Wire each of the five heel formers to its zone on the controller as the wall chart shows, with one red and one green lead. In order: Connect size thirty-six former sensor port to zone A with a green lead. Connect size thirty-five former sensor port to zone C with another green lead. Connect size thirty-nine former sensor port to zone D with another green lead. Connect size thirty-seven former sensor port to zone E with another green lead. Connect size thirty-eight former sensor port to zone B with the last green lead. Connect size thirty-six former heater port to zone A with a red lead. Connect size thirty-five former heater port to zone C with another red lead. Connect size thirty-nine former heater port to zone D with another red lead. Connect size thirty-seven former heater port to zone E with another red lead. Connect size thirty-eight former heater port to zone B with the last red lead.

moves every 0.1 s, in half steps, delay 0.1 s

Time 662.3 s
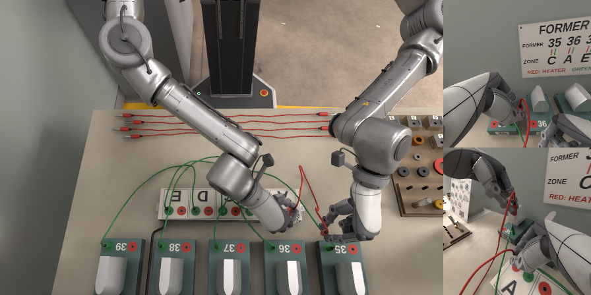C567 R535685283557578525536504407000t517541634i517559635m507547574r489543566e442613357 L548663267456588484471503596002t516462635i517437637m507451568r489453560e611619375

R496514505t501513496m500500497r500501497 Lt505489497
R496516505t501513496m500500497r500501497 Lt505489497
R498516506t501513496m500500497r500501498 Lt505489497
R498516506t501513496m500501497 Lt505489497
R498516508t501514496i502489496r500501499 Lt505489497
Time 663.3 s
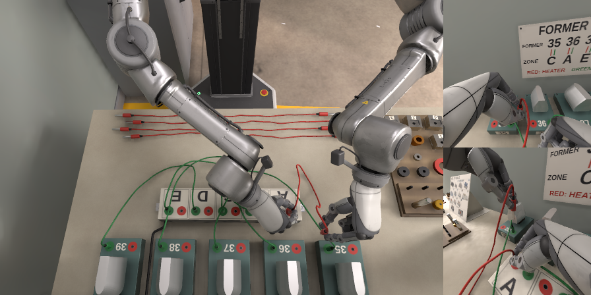C567 R535688283558578525535504407000t517541634i518558635m507549568r488547560e444616358 L548663267456588484471503596002t516462635i517437637m507451568r489453560e610619375

R498516508t501512496i501490496 Lt505489497
R498514508t501508498i501494498m500500502r501499502 Lt505489497
R498510506t500500499i500502499m500498507r501499505 Lt505489497
R498506506500500500500t499494500i499508500m500500507r501496508 Lt505489497
R498502506t499493500i498509501m500499504r500499506 Lt505489497
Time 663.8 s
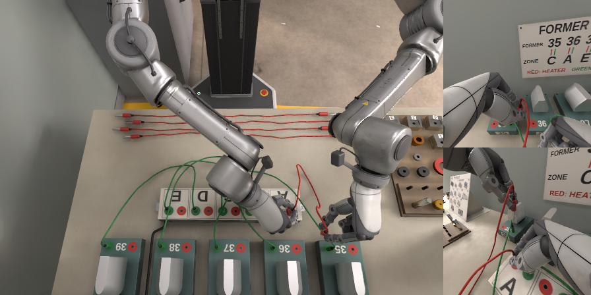C567 R535688283558578525535504407000t517540634i518561634m507547574r489545565e444616358 L548663267456588484471503596002t516462635i517437637m507451568r489453560e611619375

R498498506t499492500i498509501m500500502r500499506 Lt505489497
R496488505t499495500m500500502r500500504e501492498 Lt505489497
R485466502t500499500i500501500m500500502e486478492 Lt505489497
R471446500m500500502e466468488 L495496503t505489497
R457440504499500504500t500502500i500499500m499500502e450448486 L481500494500498508500t505489497
